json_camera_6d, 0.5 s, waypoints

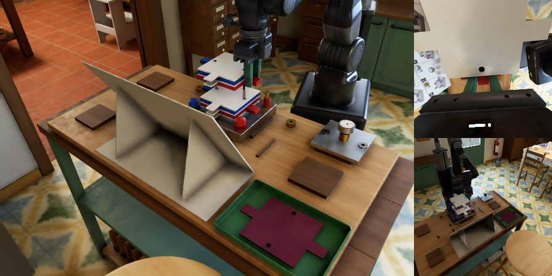R 126 -161 946, 6 78 62, 64 -51 58, 25. Base. Camera 645, -6 -78 -62
{"arm": {"position": [0.126, -0.161, 0.946], "rotation": [-0.766, -0.360, 0.532, 0.639, -0.508, 0.577], "gripper": 0.025}, "base": [0.000, 0.000, 0.000]}

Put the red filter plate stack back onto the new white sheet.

{"arm": {"position": [0.127, -0.152, 0.953], "rotation": [-0.761, -0.373, 0.530, 0.646, -0.502, 0.575], "gripper": 0.000}, "base": [0.000, 0.000, 0.000]}
